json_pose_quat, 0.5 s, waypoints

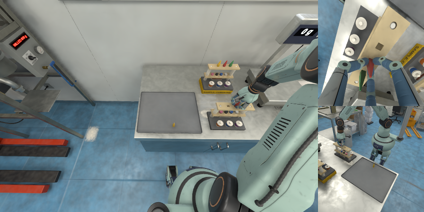R 434 -263 177, 3 -2 -100, 100 0 3, 12, tips 0 -14 146, 12 7 146, -13 6 146. Base. Camera 40 212 781, 52 2 -86, 3 -100 0
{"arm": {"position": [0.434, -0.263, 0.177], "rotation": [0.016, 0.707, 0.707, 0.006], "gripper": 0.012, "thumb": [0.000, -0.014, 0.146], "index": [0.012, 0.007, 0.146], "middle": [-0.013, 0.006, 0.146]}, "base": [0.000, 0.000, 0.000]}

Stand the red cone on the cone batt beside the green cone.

{"arm": {"position": [0.434, -0.262, 0.192], "gripper": 0.021, "thumb": [0.000, -0.019, 0.145], "index": [0.015, 0.008, 0.146], "middle": [-0.015, 0.008, 0.146]}}
